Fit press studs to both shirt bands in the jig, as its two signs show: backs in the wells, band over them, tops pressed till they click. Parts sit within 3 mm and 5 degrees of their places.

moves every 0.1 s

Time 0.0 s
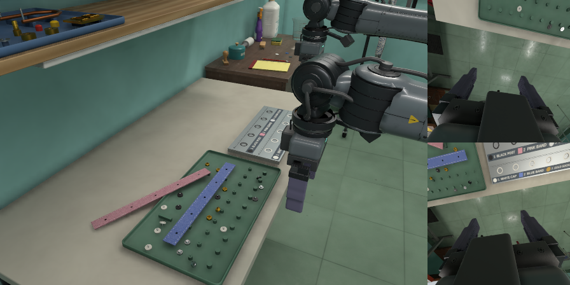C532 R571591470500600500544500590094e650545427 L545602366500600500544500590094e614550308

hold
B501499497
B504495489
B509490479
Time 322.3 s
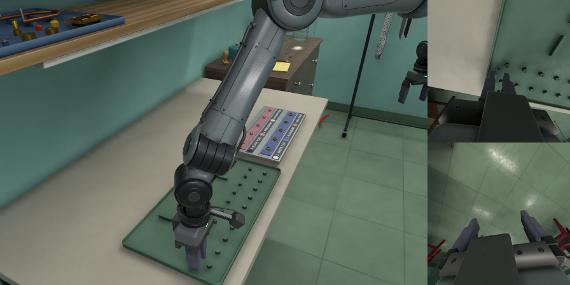C532 R713645565500600500597500524094e730599477 L494654368500600500536500593019e534524395

L500489501
L500490501
L500492501
L500495500
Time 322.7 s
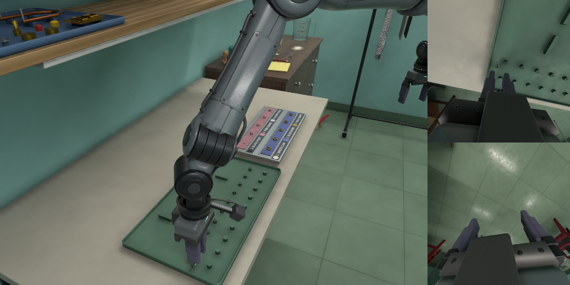C532 R713645565500600500597500524094e730599477 L494650369500600500536500593019e534519395

L500497500
hold
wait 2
L500500500500500500503
hold
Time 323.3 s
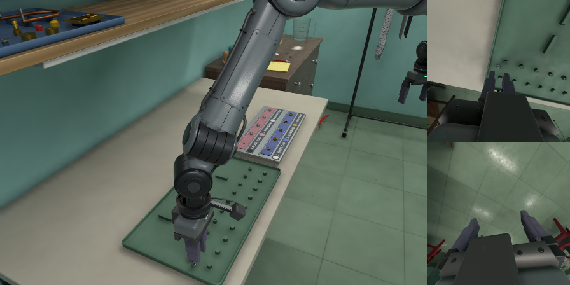C532 R713645565500600500597500524094e730599477 L494649369500600500536500593019e534518396

hold
hold
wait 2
L500505499500500500497
L500509498
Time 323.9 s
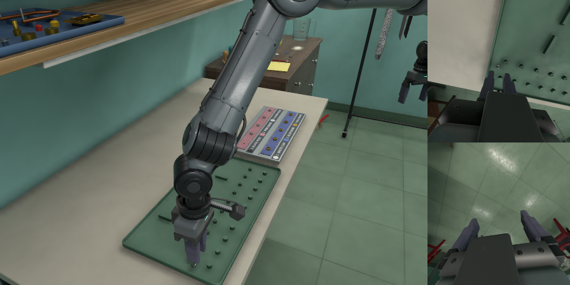C532 R713645565500600500597500524094e730599477 L494650369500600500536500593022e534519395

L500511499
L500510500
L500507500
L500505500
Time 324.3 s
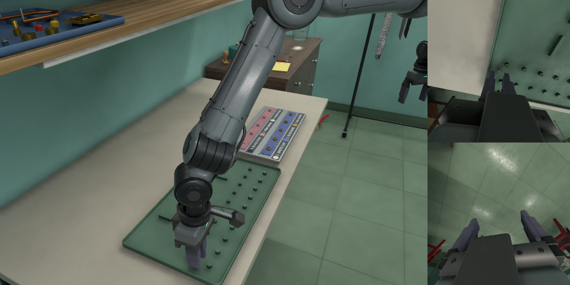C532 R713645565500600500597500524094e730599477 L494654368500600500536500593019e534523395

hold
hold
L500500500500500500489
hold
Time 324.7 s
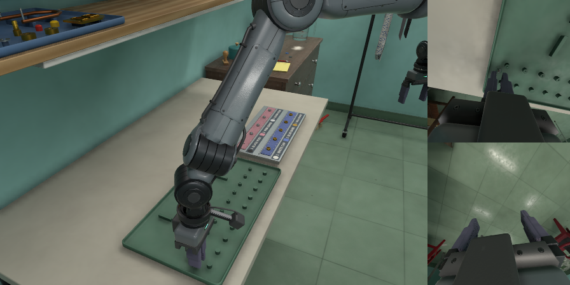C532 R713645565500600500597500524094e730599477 L494655368500600500536500593006e534524395

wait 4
L500500500500500500513
hold
hold
hold
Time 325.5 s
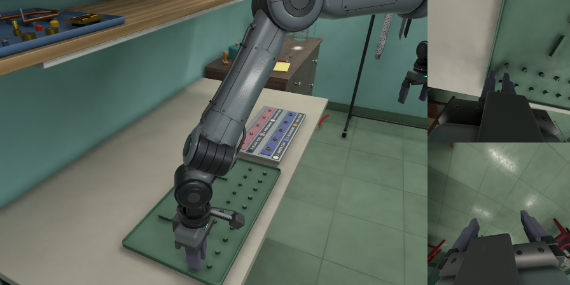C532 R713645565500600500597500524094e730599477 L494655368500600500536500593019e534524395

hold
hold
L500497500
L500492501
L500489501
